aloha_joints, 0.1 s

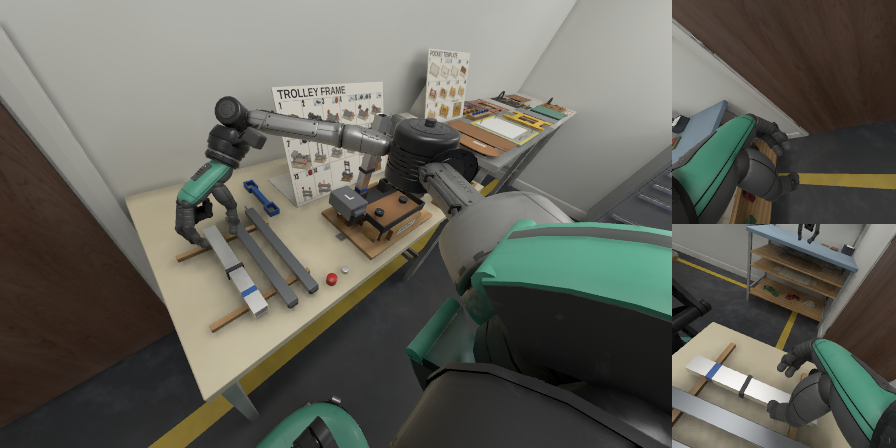R joints 101 42 -92 79 130 -79 -53, 511 -122 844, -35 0 -94, 0 100 0, 41, tips 15 19 125, 23 75 125, 6 75 125, -10 40 66, -22 39 59. L joints -34 61 72 127 65 -86 33, 391 497 929, 0 0 -100, -90 -44 0, 31, tips 15 -24 125, 24 -70 125, 6 -70 125, -10 -40 66, -21 -39 60. Torso joints 157. Base. Head -42 34. Camera 170 -59 1199, 46 -55 -69, -65 -74 16
[-0.599, 1.063, 1.250, 2.224, 1.131, -1.502, 0.570, 0.32, 0.015, -0.024, 0.125, 0.024, -0.070, 0.125, 0.006, -0.070, 0.125, -0.010, -0.040, 0.066, -0.021, -0.039, 0.060, 1.758, 0.741, -1.613, 1.373, 2.272, -1.378, -0.924, 0.43, 0.015, 0.019, 0.125, 0.023, 0.075, 0.125, 0.006, 0.075, 0.125, -0.010, 0.040, 0.066, -0.022, 0.039, 0.059, 0.157, 0.000, 0.000, 0.000, -0.732, 0.596]

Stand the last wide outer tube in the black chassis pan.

[-0.599, 1.063, 1.250, 2.224, 1.131, -1.503, 0.571, 0.32, 0.015, -0.023, 0.125, 0.024, -0.070, 0.125, 0.006, -0.070, 0.125, -0.009, -0.040, 0.066, -0.021, -0.039, 0.060, 1.741, 0.748, -1.615, 1.385, 2.263, -1.362, -0.931, 0.43, 0.015, 0.019, 0.125, 0.023, 0.075, 0.125, 0.006, 0.075, 0.125, -0.010, 0.040, 0.066, -0.021, 0.039, 0.059, 0.157, 0.000, 0.000, 0.000, -0.732, 0.596]
